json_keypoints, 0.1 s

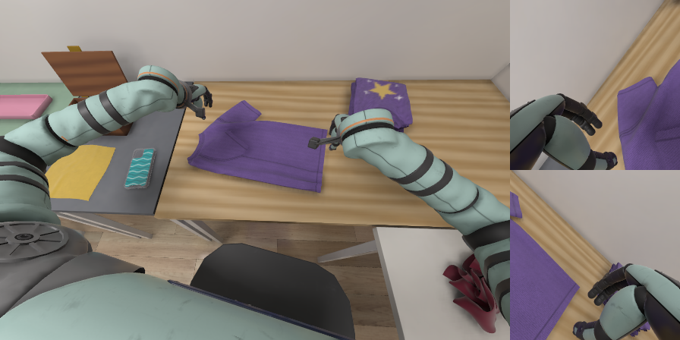R 502 -87 116, 12 0 -99, 99 0 12, 34, tips 13 17 104, 18 63 105, 4 63 106. L 532 295 117, 12 0 -99, -99 0 -12, 34, tips 12 -16 104, 18 -63 105, 3 -63 105. Base. Head 15 52. Camera 146 20 537, 45 16 -88, 25 -97 -4
{"right": {"points": [487.7, -86.5, 235.4, 475.5, -86.9, 113.0, 528.8, -86.9, 119.5], "thumb": [12.5, 16.6, 104.2], "index": [17.9, 62.8, 105.1], "middle": [3.7, 62.9, 105.7]}, "left": {"points": [517.0, 294.8, 235.7, 504.7, 295.2, 113.3, 558.4, 295.1, 119.8], "thumb": [12.5, -16.1, 104.3], "index": [17.9, -62.6, 105.0], "middle": [3.2, -63.0, 104.7]}, "base": [0.0, 0.0, 0.000], "head": [0.258, 0.914]}

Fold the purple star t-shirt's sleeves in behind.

{"right": {"points": [511.5, -84.0, 232.5, 496.6, -83.8, 110.4, 550.1, -83.9, 115.7], "thumb": [12.6, 16.3, 104.2], "index": [17.8, 63.0, 105.1], "middle": [3.7, 63.1, 105.8]}, "left": {"points": [547.3, 283.3, 233.2, 532.4, 284.1, 111.1, 586.4, 284.0, 116.5], "thumb": [12.2, -15.7, 104.2], "index": [17.9, -62.8, 105.0], "middle": [3.2, -63.1, 104.5]}}
